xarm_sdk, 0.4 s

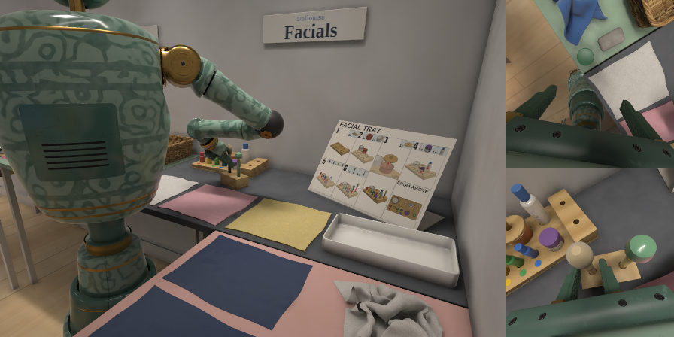R 304 -420 85, 27 -59 -76, -91 -43 1, 32. L 343 59 227, 0 0 -100, 0 -100 0, 110. Base. Camera -855 -193 448, 91 -26 -31, -27 -96 1
right.set_servo_cartesian([304.1, -419.8, 85.0, 179.1, -40.4, -64.2])
right.set_gripper_position(244)
left.set_servo_cartesian([343.4, 59.2, 227.3, -180.0, 0.1, 0.0])
left.set_gripper_position(850)
base.move(0.0, 0.0, 0.0)

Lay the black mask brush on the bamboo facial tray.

right.set_servo_cartesian([307.5, -427.6, 83.6, 179.1, -40.4, -64.2])
left.set_servo_cartesian([343.5, 59.4, 227.5, -180.0, 0.0, 0.0])
base.move(0.0, -0.2, 0.0)
